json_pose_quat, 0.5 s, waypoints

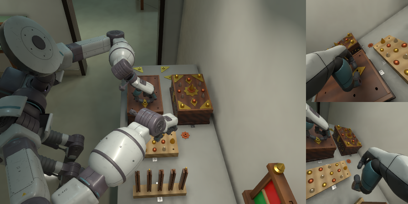R 699 -215 241, 0 0 -100, 78 63 0, 13, tips 24 34 133, 26 82 135, 9 54 93. L 623 77 142, -1 0 -100, -100 3 1, 6, tips 24 -39 134, 26 -74 136, 9 -56 78. Base. Camera 587 -807 1130, 6 66 -74, 100 -6 2
{"right": {"position": [0.699, -0.215, 0.241], "rotation": [0.000, 0.430, 0.903, 0.001], "gripper": 0.013, "thumb": [0.024, 0.034, 0.133], "index": [0.026, 0.082, 0.135], "middle": [0.009, 0.054, 0.093]}, "left": {"position": [0.623, 0.077, 0.142], "rotation": [0.001, 0.696, -0.718, -0.003], "gripper": 0.006, "thumb": [0.024, -0.039, 0.134], "index": [0.026, -0.074, 0.136], "middle": [0.009, -0.056, 0.078]}, "base": [0.000, 0.000, 0.000]}

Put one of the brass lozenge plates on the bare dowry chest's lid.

{"right": {"rotation": [0.002, 0.430, 0.903, -0.003], "thumb": [0.025, 0.034, 0.133], "index": [0.025, 0.081, 0.135]}, "left": {"position": [0.623, 0.076, 0.138], "rotation": [0.002, 0.696, -0.718, -0.003], "gripper": 0.000, "thumb": [0.025, -0.051, 0.128], "index": [0.029, -0.061, 0.130]}}
